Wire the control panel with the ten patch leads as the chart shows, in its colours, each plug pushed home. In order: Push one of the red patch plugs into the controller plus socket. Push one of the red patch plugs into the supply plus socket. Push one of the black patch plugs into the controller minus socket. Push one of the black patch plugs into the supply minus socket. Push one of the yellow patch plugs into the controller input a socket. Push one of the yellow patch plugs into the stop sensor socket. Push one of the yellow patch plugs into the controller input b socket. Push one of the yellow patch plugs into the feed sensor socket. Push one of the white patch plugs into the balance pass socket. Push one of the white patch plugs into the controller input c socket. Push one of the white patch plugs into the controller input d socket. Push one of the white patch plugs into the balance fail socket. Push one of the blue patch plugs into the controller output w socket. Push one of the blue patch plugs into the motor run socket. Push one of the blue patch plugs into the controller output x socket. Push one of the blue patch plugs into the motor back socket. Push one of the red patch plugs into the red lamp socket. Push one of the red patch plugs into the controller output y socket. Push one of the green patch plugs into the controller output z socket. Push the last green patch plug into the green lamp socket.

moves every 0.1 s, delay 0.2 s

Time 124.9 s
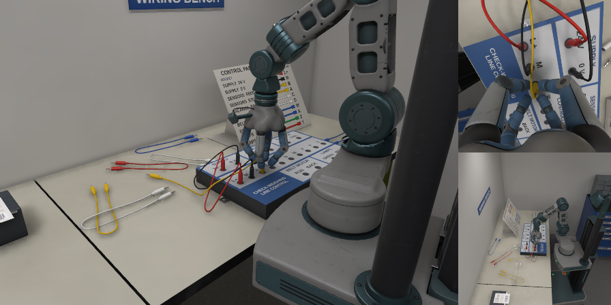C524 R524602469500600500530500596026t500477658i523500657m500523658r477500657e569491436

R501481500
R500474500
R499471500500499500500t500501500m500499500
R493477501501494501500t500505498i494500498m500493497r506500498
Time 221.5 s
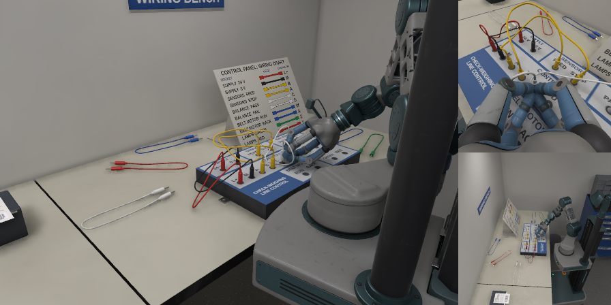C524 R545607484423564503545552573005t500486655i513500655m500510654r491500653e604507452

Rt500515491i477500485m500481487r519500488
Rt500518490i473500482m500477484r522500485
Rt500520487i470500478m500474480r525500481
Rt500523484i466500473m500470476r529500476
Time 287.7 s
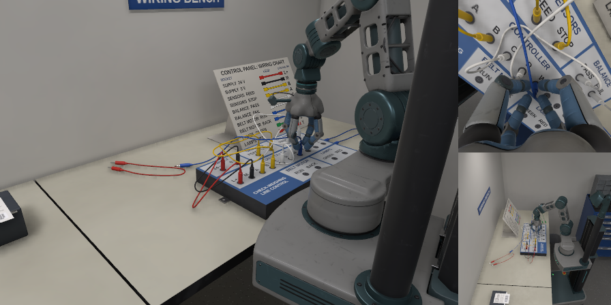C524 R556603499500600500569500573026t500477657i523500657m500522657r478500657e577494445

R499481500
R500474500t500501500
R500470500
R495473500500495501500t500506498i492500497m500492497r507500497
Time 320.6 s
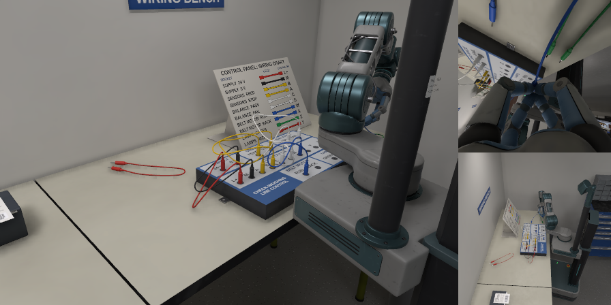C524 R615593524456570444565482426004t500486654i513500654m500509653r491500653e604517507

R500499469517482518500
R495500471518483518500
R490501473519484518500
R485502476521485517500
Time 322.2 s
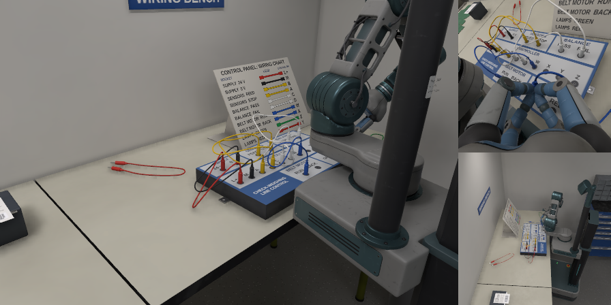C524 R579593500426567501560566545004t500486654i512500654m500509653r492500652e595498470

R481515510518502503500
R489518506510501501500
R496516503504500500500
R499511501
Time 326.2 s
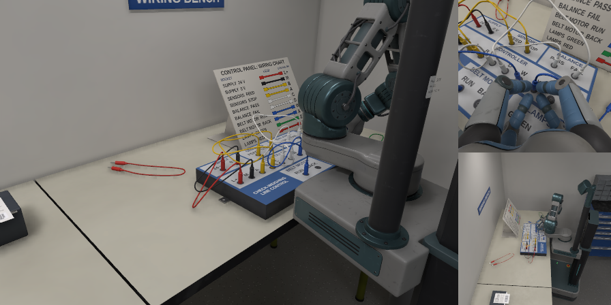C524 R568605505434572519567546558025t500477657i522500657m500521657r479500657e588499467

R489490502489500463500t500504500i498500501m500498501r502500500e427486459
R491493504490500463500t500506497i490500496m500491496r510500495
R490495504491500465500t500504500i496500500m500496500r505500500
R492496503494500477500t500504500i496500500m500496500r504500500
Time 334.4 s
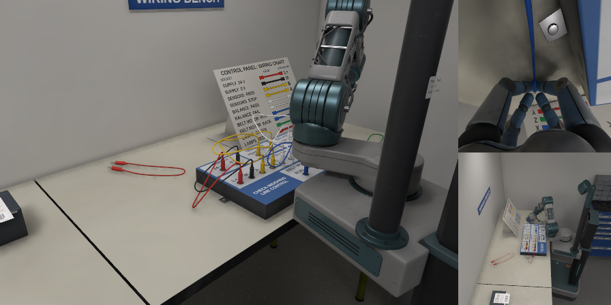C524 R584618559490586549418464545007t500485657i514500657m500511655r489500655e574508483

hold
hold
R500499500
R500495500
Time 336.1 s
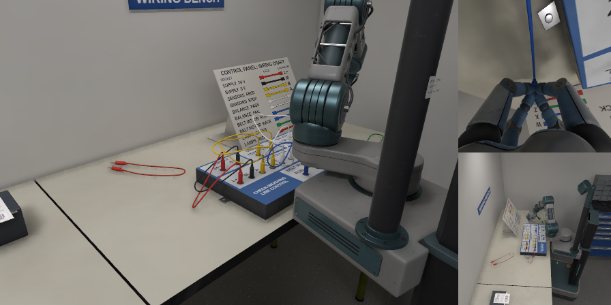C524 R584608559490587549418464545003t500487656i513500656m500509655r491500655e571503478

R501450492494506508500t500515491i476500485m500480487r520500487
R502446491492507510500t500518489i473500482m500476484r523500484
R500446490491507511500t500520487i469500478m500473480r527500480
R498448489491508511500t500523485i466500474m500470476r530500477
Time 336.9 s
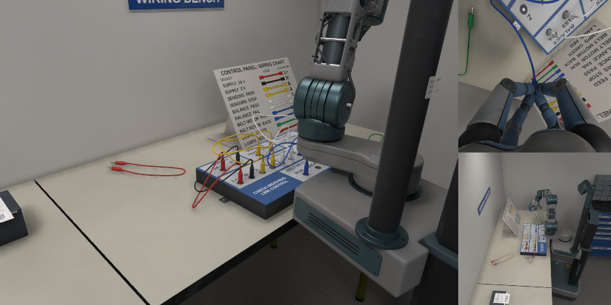C524 R582566549475591534441458569002t500487656i513500656m500508654r492500654e568493466

R480464479488509512500
R485475484491506509500
R490486490494503506500
R492491493495502505500e513498505
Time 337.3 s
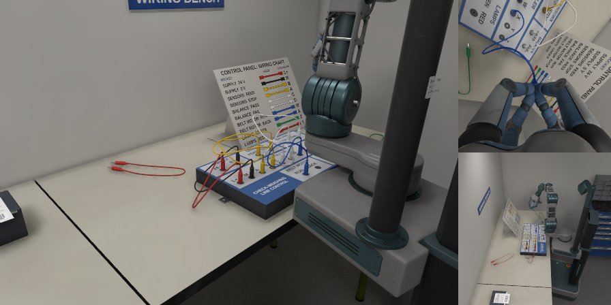C524 R574550541467591525456462581002t500487656i513500656m500508654r492500654e572492468

R492491494495502504500e518496501
R494492494495502504500e525497495
R494492493496502505500e531499493
R493491492496503505500e534500492
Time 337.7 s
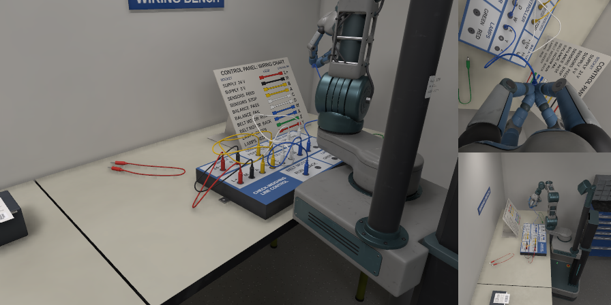C524 R571547538463591520461466585002t500487656i513500656m500508654r492500654e579490468

R492489490495503505500e538500494
R491488488494503505500e542500496
R490487488494504505500e542500499
R489487488494504505500e540500502
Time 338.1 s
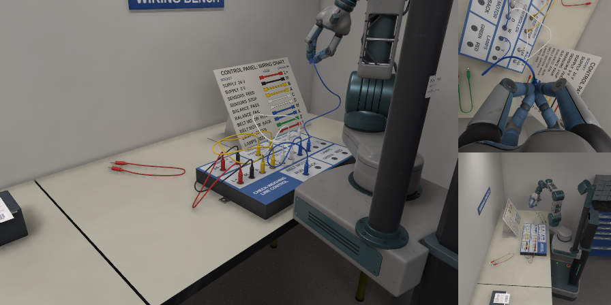C524 R567542533459590516467469589002t500487656i513500656m500508654r492500654e594490464

R487487486493504506500e538500504
R486488479491506507500e536501503
R485490473490507508500e534501500
R485495467488507508500e530502494
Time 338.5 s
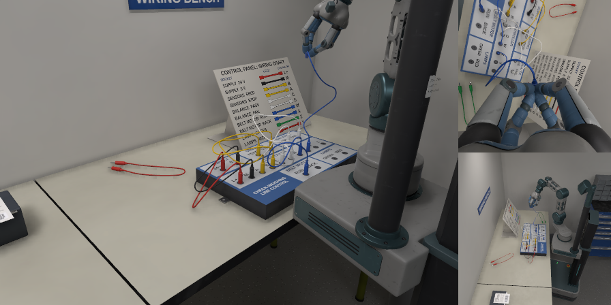C524 R562537527454588510476477594002t500487656i513500656m500508654r492500654e609490465

R487504461486508509500e521500482
R490514457484509509500e514499471
R492521457484509509500
R496526458484509508500
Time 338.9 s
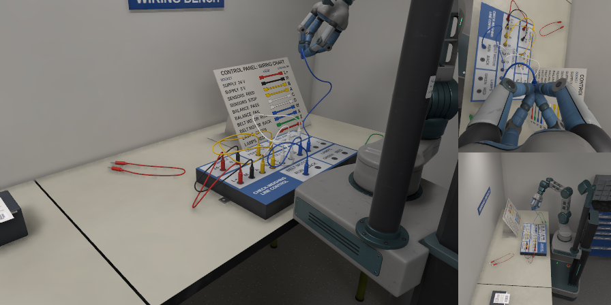C524 R556538511445584500490494599002t500487656i513500656m500508654r492500654e619491457

R500531460483508508500
R503535464483508507500
R507539469483508506500
R512542474484507505500
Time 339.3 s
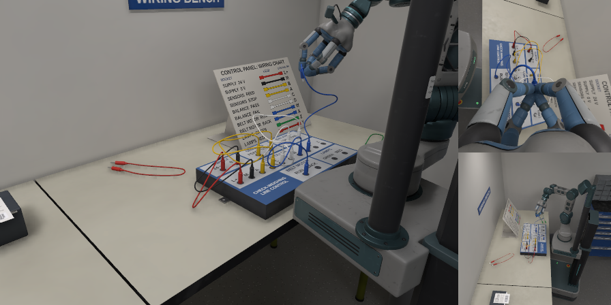C524 R555551494435575488502517598002t500487656i513500656m500508654r492500654e623491445

R515544479484506505500
R517546482485506504500e511500520
R518548484485506503500e515504528
R518550484486505503500e514511535
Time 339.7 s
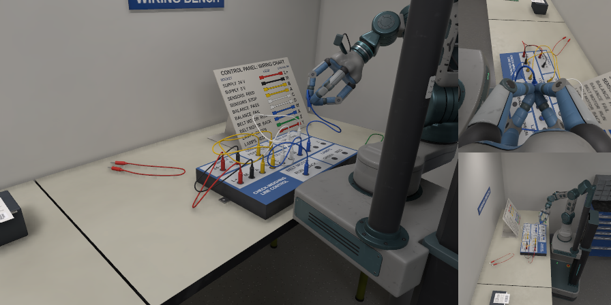C524 R561569484428566478510540591002t500487656i513500656m500508654r492500654e626490448

R514552488487505503500e513520540
R510549492490504502500e511526538
R506541496494502500500e506525529
R502531499e501519521
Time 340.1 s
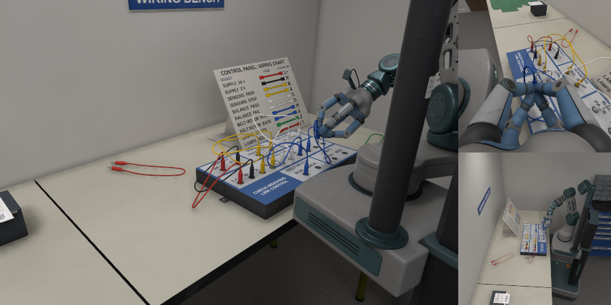C524 R567591478423557472513557581002t500487656i513500656m500508654r492500654e632498465

R500521500e499512514
R500512500e499507508
R500505500t500523484i465500473m500469475r530500476e499503503
R500502500500500500500t500518488i471500480m500476482r523500483e500502502
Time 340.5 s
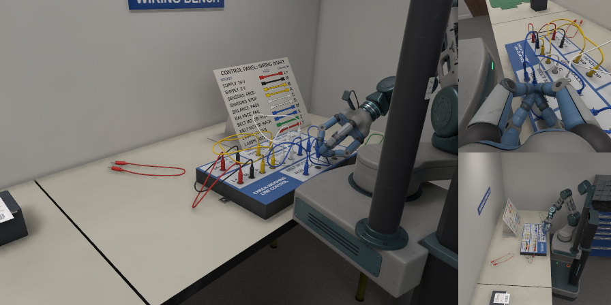C524 R567601478423557471514559580002t500487656i513500656m500508654r492500654e632505472

Rt500513493i479500487m500483489r516500490
Rt500511494i483500490m500487492r513500492
Rr513500492
hold
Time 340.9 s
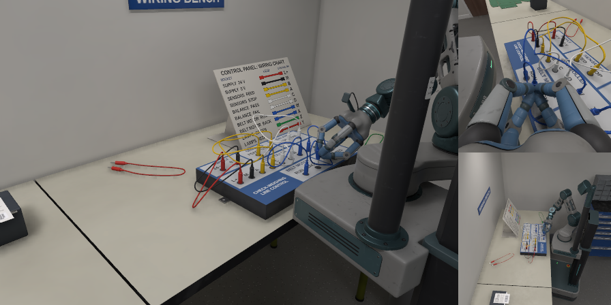C524 R567601478423557471514559580003t500487656i513500656m500509655r491500654e632505472

R500501500
R499504500501500500500
R499507499
R500508499
R500506500
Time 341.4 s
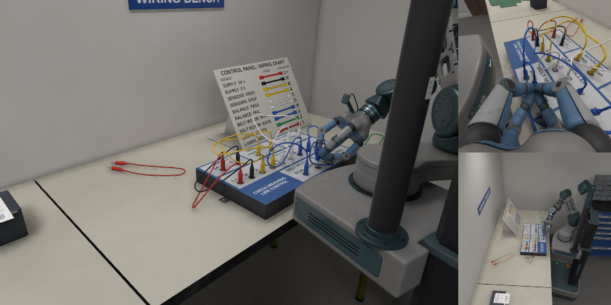C524 R567603478423557471513558580003t500487656i513500656m500509655r491500654e632506473

R500503501
hold
hold
R504502501501500498500
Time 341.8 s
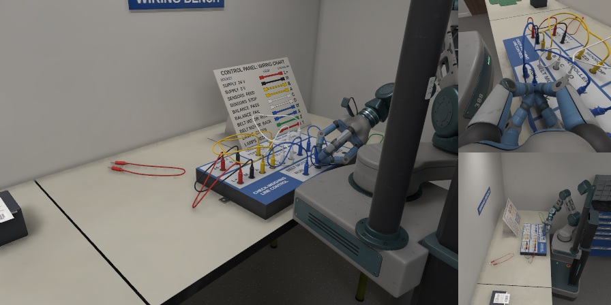C524 R567605478423557471514558580003t500487656i513500656m500509655r491500654e632507475

R508503502501500496500
R507505502501500495500t500512493i480500488m500484490r515500490
R503506502502500495500t500515491i476500485m500480487r519500487
R500506501502500495500t500518489i472500481m500476483r523500484
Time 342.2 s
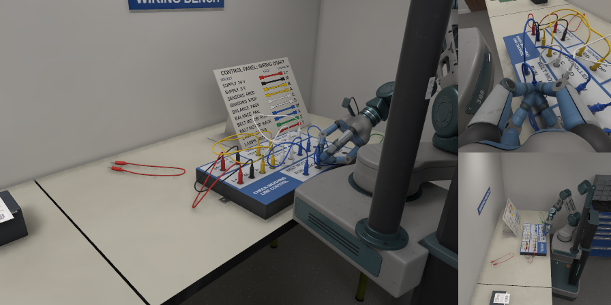C524 R569606478426561472516557581004t500487656i514500656m500509655r491500654e632506473

R500504500502500495500t500520487i469500477m500473480r526500480
R501503500t500523485i465500474m500470476r529500477
Rt500525483i462500470m500467473r532500474
Rr532500474
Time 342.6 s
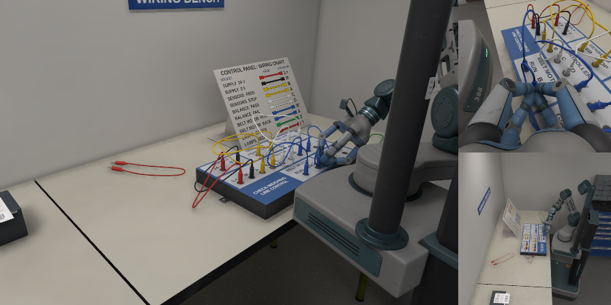C524 R569607478429565473518554582003t500487656i514500656m500509654r491500654e630504471

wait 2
R500501500
R500500500
R500498500
hold
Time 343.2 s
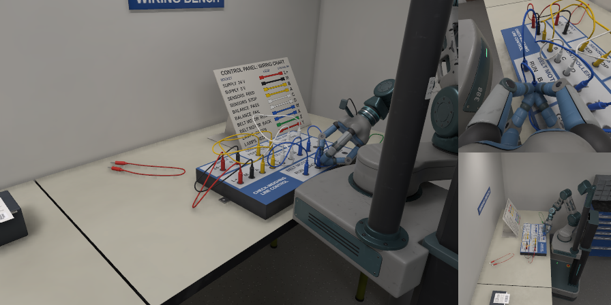C524 R569607478429565473518554582002t500487656i513500656m500508654r492500654e630504471

R500498500
hold
hold
R501501500
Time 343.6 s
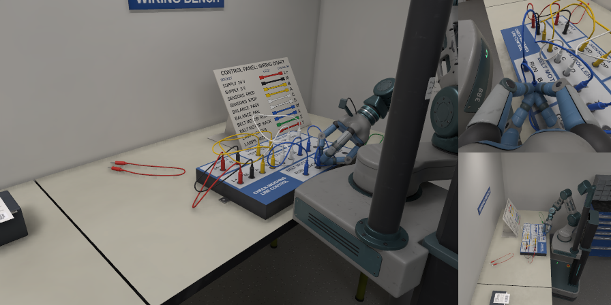C524 R569606478430566473519554582002t500487656i513500656m500508654r492500654e630503470

R501503500
R502504501
R501503501t500523485i465500473m500470476r529500477
Rt500519489i471500480m500476483r523500484
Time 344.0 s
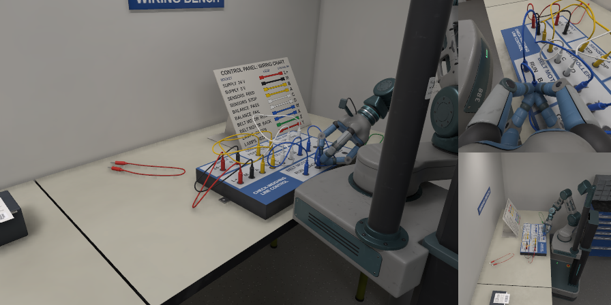C524 R569607478429565473518554582002t500487656i513500656m500508654r492500654e630504471

R500501500t500517490i474500482m500479485r521500486
Rt500512493i480500488m500486490r514500491
Rt500502498i495500496m500499498r500500498
Rt500494501i505500501m500509503r490500503
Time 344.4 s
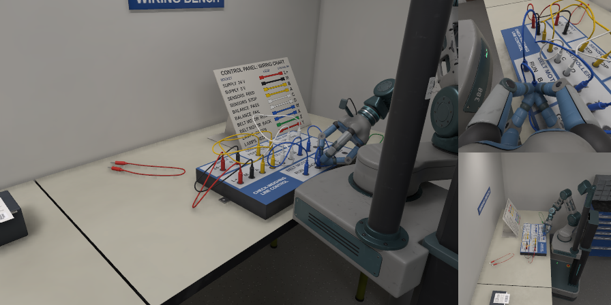C524 R569607478429565473519554582003t500487656i514500656m500509654r491500654e630504471

Rt500493501i507500501m500510503r490500503
Rt500493502i507500502
Rt500493501i510500501m500508501r492500501
R500497500t500496501i509500501r494500501
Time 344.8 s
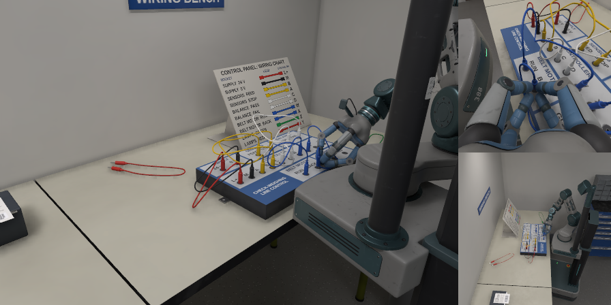C524 R569607478429566473519554582018t500480657i519500657m500518657r482500657e630504471

R499494500501500497500t500498500i505500500m500506501
R496491498505500485500i501500500m500503501e486479461
R492490496510500471500i498500500e477471435
R490489495513500465500e480476436
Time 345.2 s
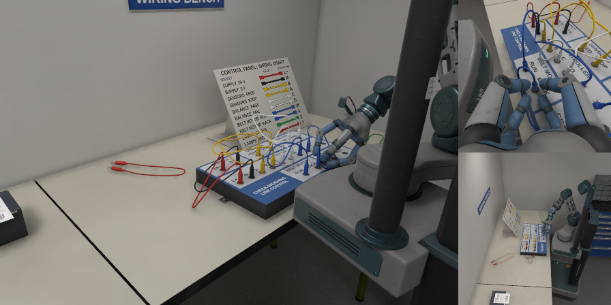C524 R569605478436573475524549584028t500477658i526500658m500523657r477500657e627499464

R490490497514500464500t500503500i495500500m500497500r503500500e486484460
R490493499514500464500t500505498i492500497m500491497r508500497e486492488
R489494498514500467500t500504500i495500500m500495500r505500500e480496511
R493496498509500479500t500504500i496500500m500495500r504500500e482499515
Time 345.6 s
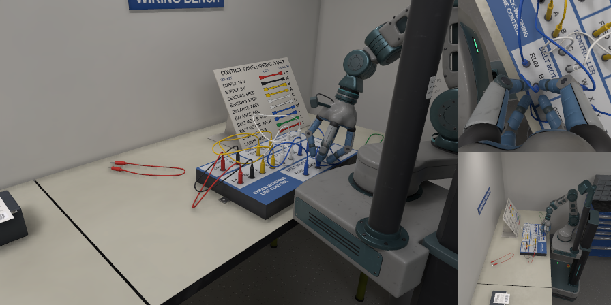C524 R566602477482598492541515590023t500479657i521500657m500521657r479500657e620492446

R497499499i498500501m500497501r502500501
Rt500504500i496500500m500496500r504500500
Rt500504500i496500500m500495500r504500500
Rt500504500i496500500m500495500r504500500
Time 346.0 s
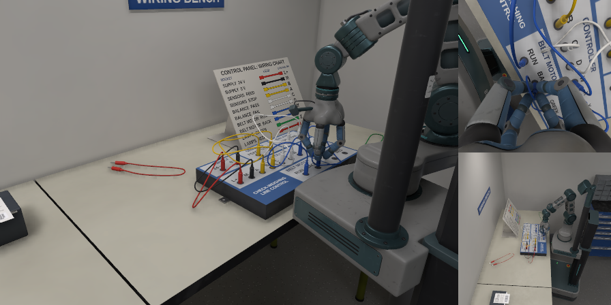C524 R565601476500600500542500591014t500483657i517500657m500516657r484500657e616492450

Rt500504500i496500500m500495500r504500500
Rt500504500i495500500m500501500r504500500
Rt500499500i501500500r504500500
Rt500499500i501500500r505500500
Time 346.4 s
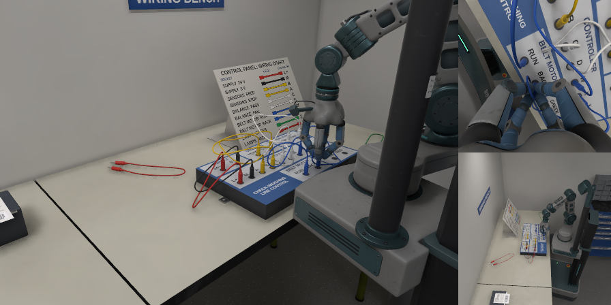C524 R565601476500600500542500591006t500487658i514500658m500513658r487500657e616492450

Rt500506497i491500495m500489495r508500495
Rr507500495
Rm500490496
R500503500r505500497
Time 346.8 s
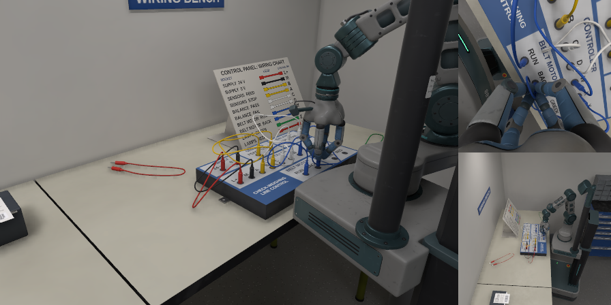C524 R565601476500600500542500591003t500489657i513500657m500511657r491500656e616492450

R500505500
R501507500
R501509500500500499500
R501510500
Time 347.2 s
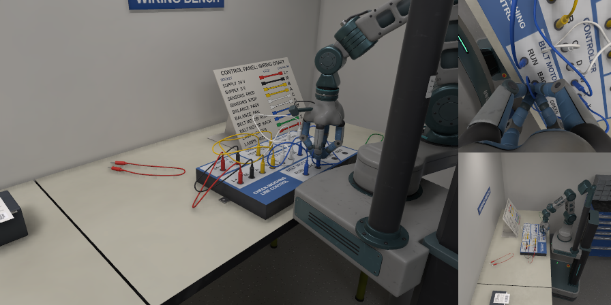C524 R565601477500600500542500591003t500489657i513500657m500511657r491500656e615492450

R500511500
hold
hold
R500505500
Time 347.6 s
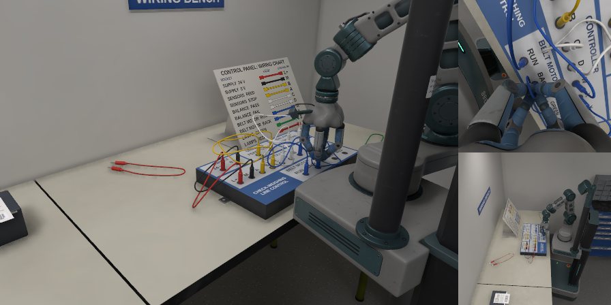C524 R565603477500600500542500591002t500489657i512500657m500511657r491500656e614492451

R500502500500504500500
R500502500500522500500e500500503
R500502500500542500500
R500502500500552500500e499500502
R500502500500555500500
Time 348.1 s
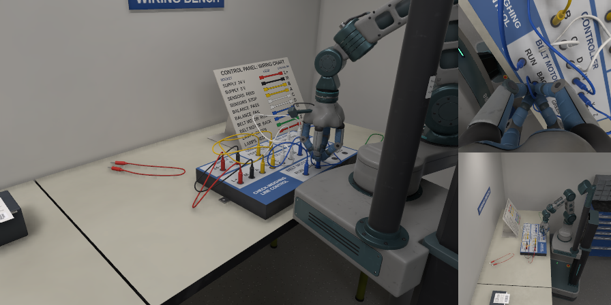C524 R565603477500600501561500580003t500489657i512500657m500511657r491500656e615492451

R500502500500555500500
R500502500500551500500
R500502500500532500500
R501502500500512500500
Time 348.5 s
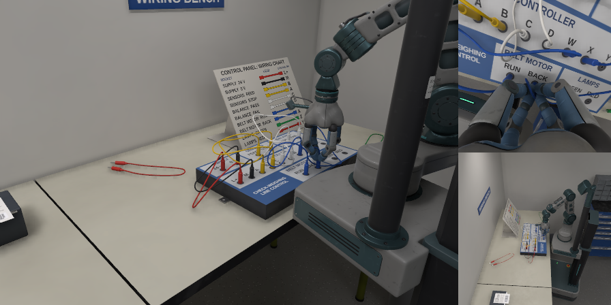C524 R565603476500600501599500513003t500489657i512500657m500511657r490500656e614492450

hold
hold
R500502500499478500500
R500502500499456500500
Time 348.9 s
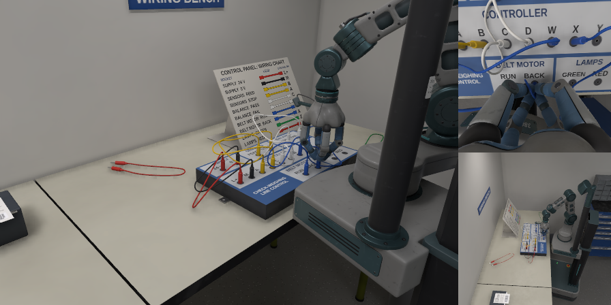C524 R565603476500600501600500494002t500489657i512500657m500511657r490500656e614492450

R500502501500447500500
R500502500500446500500
R500502500500445500500
R500502500500445499500t500505498i491500496m500492496r506500497
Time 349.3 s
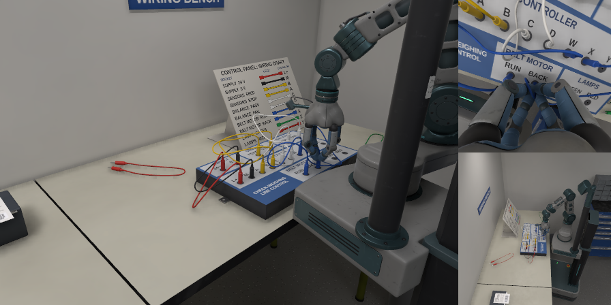C524 R565603477500600500585500552002t500489657i512500657m500511657r490500656e615491452

R500503500500445499500t500506497i490500495m500490495r508500496e497499504
R500503500500446499500t500504498i492500496m500492496r506500497
R500502499499446500500t500505498i491500496m500491496r507500497
R500503500499445500500t500506497i490500495m500490495r508500496e499500503
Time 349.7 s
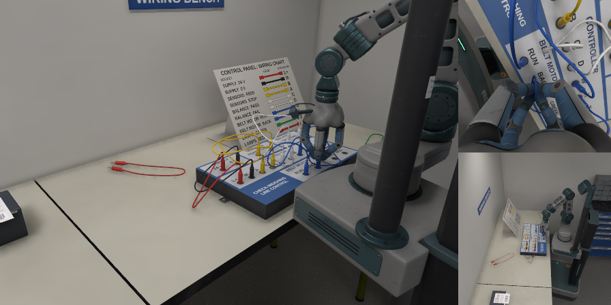C524 R565603477500600501522499598002t500489657i512500657m500510657r490500656e615491454

R500503499500445500500i489500494m500489494r509500495
R500503499500445499500t500507496i487500493m500488493r510500494e497500501
R500503500500445499500t500508496i486500493m500486493r512500494
R501502499500446499500t500509495i485500492m500486492r513500493e498500500
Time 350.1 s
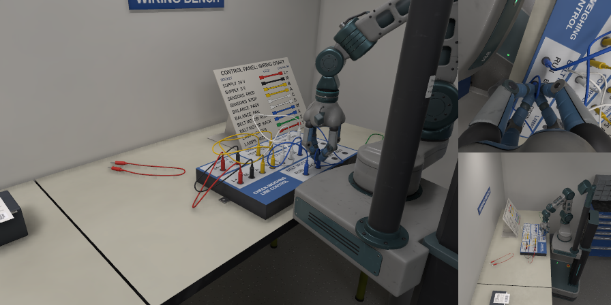C524 R565602477500600501445499583002t500489657i511500657m500510657r491500656e616491455

R501503499500446499500i484500491m500484491r514500492
R501503499500445499500t500510494i483500490m500483490r515500491e498501500
R501503500499445499500
R501503499499449500500t500512494i481500489m500481489r517500490e498500499
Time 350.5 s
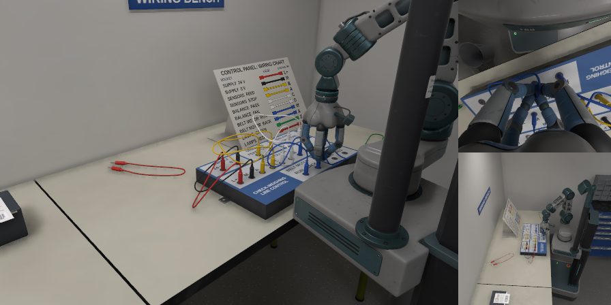C524 R565602477500600501402500519001t500490656i511500657m500510657r491500656e616491455

R501503499500468500500t500512493i480500488m500480488r518500489
R501502499500488499500t500513493i479500487m500479487r519500488
R501503499500497499500t500514492i478500486m500478486r520500487
Ri477500485m500477485r521500486
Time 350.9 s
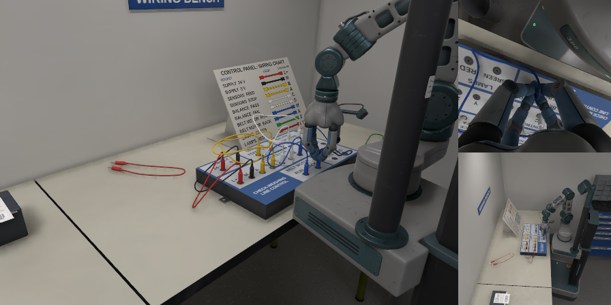C524 R565602477500600500408500462001t500490656i511500657m500510657r491500656e615491455

Rt500515491i476500484m500476484r522500485
Rt500516490i475500483m500475483r523500484
R501502500i475500484r523500485
R501501500t500510494i482500489m500483489r516500490
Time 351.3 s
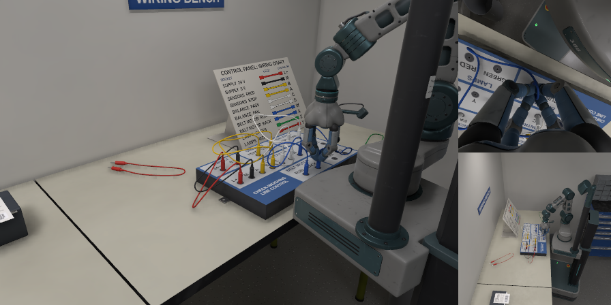C524 R565603477500600500408500461000t500490656i511500656m500510657r491500656e615491455

R501500500t500498499i498500497m500499497r500500498
Rt500489502i510500501m500511501r488500502
Rt500488502i512500501m500513501r486500502
Rt500489502i512500502m500513502r486500502
Rt500496500i505500501m500506501r494500501
Rm500501500r499500500
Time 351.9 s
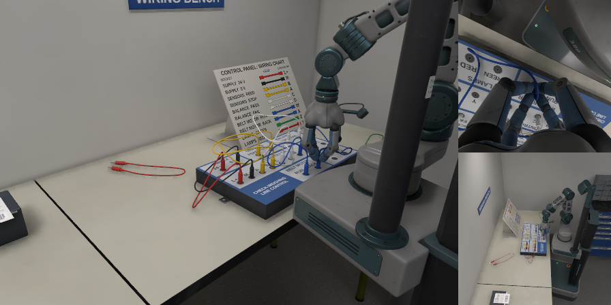C524 R565603477500600500408500460020t500480658i519500657m500519657r481500657e615491455

R500499500t500499500i501500500m500501500r499500500
R500496500t500499500r499500500
R500491500m500501500r499500500
R500486500
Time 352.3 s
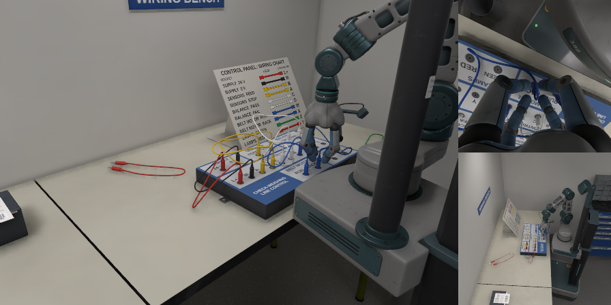C524 R565602477500600500408500460027t500477658i523500658m500523658r477500658e616491454

R500480500
R500474500
R499469500t500501499i498500499m500498499r502500499
R497465501500500500500t500505498i491500497m500492497r508500497
